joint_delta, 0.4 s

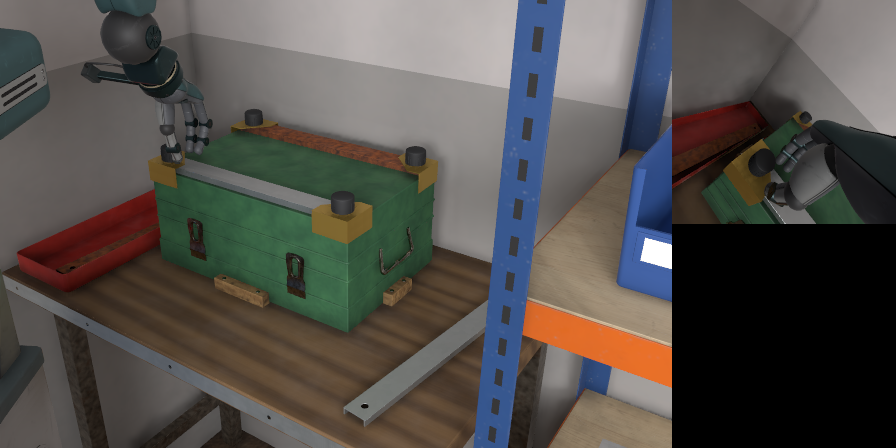R joints 18 51 128 -36 0, 489 -121 201, 0 0 -100, 95 -30 0, 27, tips 15 25 124, 21 68 125, 4 67 125. Torso joints 794. Base. Camera -583 -466 634, 88 9 -46, 9 -100 -1

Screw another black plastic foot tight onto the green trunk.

R461502486513499514t500492500i500508500m500508500 B500500500
